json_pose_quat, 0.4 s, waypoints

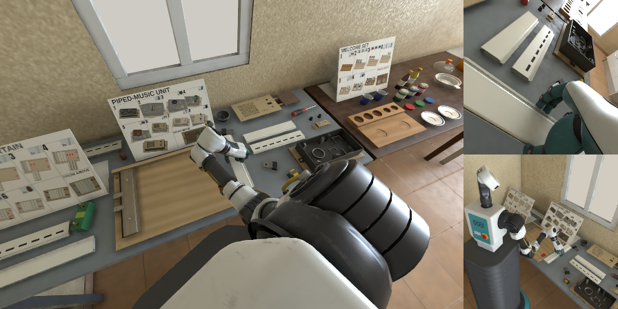R 389 -385 843, 0 0 -100, -39 -92 0, 54, tips 15 12 124, 24 81 125, 7 82 125, -10 40 58, -21 40 53. Base. Head -42 54. Camera 45 -53 1542, 44 -39 -81, -67 -74 0
{"arm": {"position": [0.389, -0.385, 0.843], "rotation": [0.002, -0.980, 0.200, 0.000], "gripper": 0.054, "thumb": [0.015, 0.012, 0.124], "index": [0.024, 0.081, 0.125], "middle": [0.007, 0.082, 0.125], "ring": [-0.010, 0.040, 0.058], "little": [-0.021, 0.040, 0.053]}, "base": [0.000, 0.000, 0.000], "head": [-0.732, 0.944]}

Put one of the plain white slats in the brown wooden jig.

{"arm": {"position": [0.390, -0.385, 0.847], "gripper": 0.039, "thumb": [0.016, 0.029, 0.122], "index": [0.023, 0.073, 0.124], "middle": [0.006, 0.074, 0.124], "ring": [-0.010, 0.041, 0.057], "little": [-0.022, 0.042, 0.050]}}
